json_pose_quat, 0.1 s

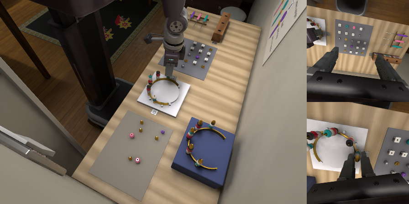R 363 -82 846, -1 -1 -100, -35 94 0, 19. L 346 137 1061, 0 0 -100, 0 100 0, 94. Base. Camera 518 -566 1398, -22 49 -84, 90 44 3
{"right": {"position": [0.363, -0.082, 0.846], "rotation": [0.003, 0.177, -0.984, 0.003], "gripper": 0.019}, "left": {"position": [0.346, 0.137, 1.061], "rotation": [0.002, 0.000, -1.000, 0.002], "gripper": 0.094}, "base": [0.000, 0.000, 0.000]}

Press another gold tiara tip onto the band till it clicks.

{"right": {"position": [0.362, -0.082, 0.848], "rotation": [0.003, 0.177, -0.984, 0.002], "gripper": 0.026}, "left": {"position": [0.345, 0.137, 1.062], "rotation": [0.001, 0.000, -1.000, 0.002]}}
